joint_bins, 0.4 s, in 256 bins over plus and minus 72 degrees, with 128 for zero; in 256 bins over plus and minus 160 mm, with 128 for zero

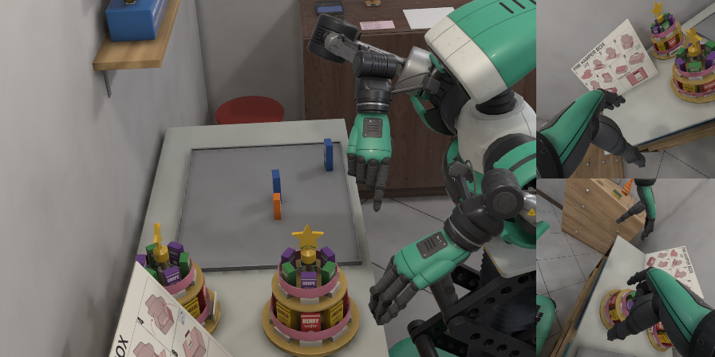R joints 122 26 -76 116 103 -68 24, 330 101 271, 0 0 -100, 29 96 0, 63, tips 15 -6 125, 15 100 125, 7 44 74, -10 40 66, -21 39 60. L joints 101 112 -54 132 101 -83 24, 351 382 260, 0 0 -100, -100 0 0, 96, tips 15 12 123, 21 -106 124, 4 -106 125, -13 -107 122, -28 -104 102. Torso joints 190. Base. Camera 632 1090 1009, -8 -82 -57, -99 14 -6

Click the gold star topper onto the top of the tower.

done
